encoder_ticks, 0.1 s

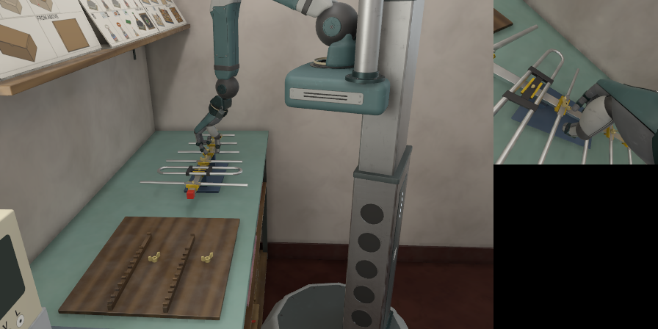R joints -2 55 124 -25 -8, 477 22 120, -18 -9 -98, 97 14 -19, 17, tips 15 24 124, 15 69 125, 6 44 74. Torso joints 792. Base. Camera -258 1147 623, 43 -82 -39, -89 -46 -3
2030,2673,3454,1764,1958,17,15,24,124,15,69,125,6,44,74,792,0,0,2048

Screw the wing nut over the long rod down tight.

2029,2685,3299,2085,1996,16,15,24,124,15,67,124,6,44,74,792,0,0,2048
